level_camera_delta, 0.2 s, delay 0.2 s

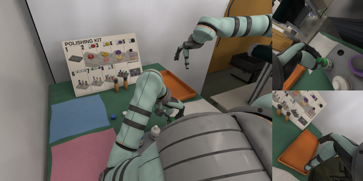R 215 322 684, 0 100 0, -30 0 95, 81, tips 13 -10 103, 18 89 104, 3 90 105. L 138 430 415, 0 100 0, -95 0 -30, 14, tips 13 -25 105, 17 -51 104, 3 -53 105. Base. Camera 532, 0 58 82, 100 0 0

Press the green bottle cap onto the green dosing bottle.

R500500500 L500504500500500500486t502482494i500509497m501506498
